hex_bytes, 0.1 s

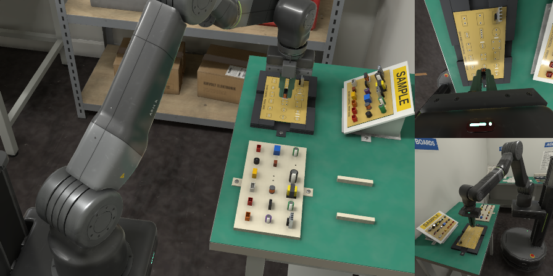R 209 898 1106, 0 100 -1, 98 0 -17, 9. Base. Camera 960, 1 69 72, 100 -1 0

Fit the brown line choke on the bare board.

9208027FE800800800F21800800800
